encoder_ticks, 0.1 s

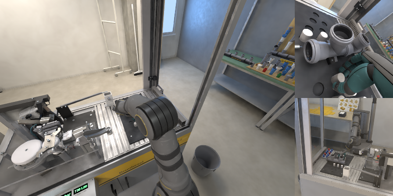R joints -9 21 -1 110 -50 46 104, 499 -27 23, 0 0 -100, 49 -87 0, 24, tips 13 21 105, 18 58 105, 3 58 106. Torso joints 496. Base. Camera 16 123 618, 69 -33 -65, -43 -90 0
1941,2285,2040,3304,1475,2577,3234,24,13,21,105,18,58,105,3,58,106,496,0,0,2048

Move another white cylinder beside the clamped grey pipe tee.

1939,2292,2037,3308,1469,2569,3245,15,13,26,105,18,54,105,3,53,106,496,0,0,2048
